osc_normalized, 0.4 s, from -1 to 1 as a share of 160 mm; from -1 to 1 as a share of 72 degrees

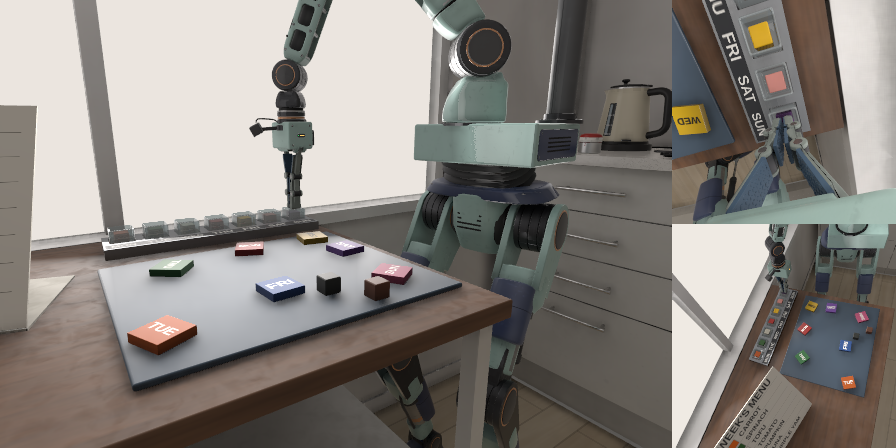R 289 -308 65, 0 0 -100, -18 -98 0, 3. Base. Camera 868 475 235, -66 -72 -23, -74 68 0

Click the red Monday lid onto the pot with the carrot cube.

[0.001, -0.003, 0.054, 0.000, 0.000, 0.000, 0.45, 0.000, 0.000, 0.000]
